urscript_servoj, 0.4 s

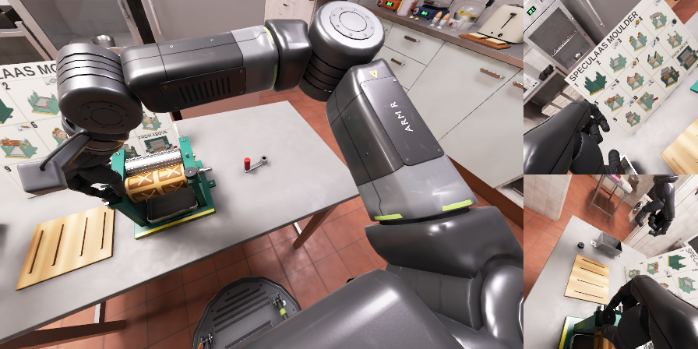R joints 118 9 -95 100 93 -52 27, 410 150 956, -1 -1 -100, 37 93 -1, 9, tips 12 30 124, 16 64 124, 7 45 63, -10 43 56, -22 42 51. L joints 139 76 -112 97 95 -69 10, 513 418 1014, 0 0 -100, -98 19 0, 17, tips 17 -24 106, 17 -69 107, 6 -44 74, -10 -40 66, -21 -40 59. Torso joints 191. Base. Camera 141 -31 1266, 53 -29 -80, -40 -91 6
servoj([2.0621, 0.1577, -1.6508, 1.7421, 1.6280, -0.9047, 0.4703]) # right
rq_move(230) # right
set_thumb([0.012, 0.030, 0.124]) # right
set_index([0.016, 0.064, 0.124]) # right
set_middle([0.007, 0.045, 0.063]) # right
set_ring([-0.010, 0.043, 0.056]) # right
set_little([-0.022, 0.042, 0.051]) # right
servoj([2.4314, 1.3186, -1.9588, 1.6855, 1.6663, -1.2118, 0.1760]) # left
rq_move(209) # left
set_thumb([0.017, -0.024, 0.106]) # left
set_index([0.017, -0.069, 0.107]) # left
set_middle([0.006, -0.044, 0.074]) # left
set_ring([-0.010, -0.040, 0.066]) # left
set_little([-0.021, -0.040, 0.059]) # left
set_torso([0.191])
set_base([0.000, 0.000, 0.0000])

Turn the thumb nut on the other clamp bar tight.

servoj([2.0825, 0.1536, -1.6669, 1.7649, 1.5816, -0.8994, 0.5766]) # right
rq_move(255) # right
set_thumb([0.029, 0.078, 0.095]) # right
set_index([0.025, 0.021, 0.100]) # right
set_ring([-0.011, 0.043, 0.056]) # right
servoj([2.4326, 1.3209, -1.9583, 1.6868, 1.6663, -1.2129, 0.1753]) # left
rq_move(208) # left
set_little([-0.022, -0.039, 0.058]) # left
set_base([0.000, 0.000, -0.0002])
